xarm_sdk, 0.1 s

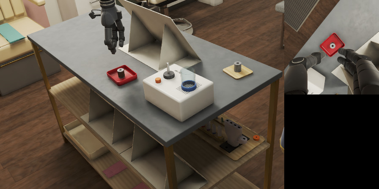R 925 152 163, 1 1 -100, 52 -85 0, 37, tips 0 -31 176, 15 29 178, -15 29 178. Base. Camera -237 979 844, 65 -52 -55, -69 -72 -14
arm.set_servo_cartesian([925.4, 152.4, 162.8, -179.8, -0.5, 31.5])
arm.set_gripper_position(207)
arm.move_thumb(0.0, -30.5, 176.2)
arm.move_index(15.2, 28.9, 178.0)
arm.move_middle(-15.2, 29.4, 178.1)
base.move(0.0, 0.0, 0.0)

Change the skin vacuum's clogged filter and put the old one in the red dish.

arm.set_servo_cartesian([923.5, 152.5, 201.7, -179.8, -0.1, 31.5])
arm.move_thumb(0.0, -30.7, 176.1)
arm.move_index(15.2, 29.1, 178.3)
arm.move_middle(-15.2, 29.2, 178.3)
base.move(0.2, 0.1, 0.0)
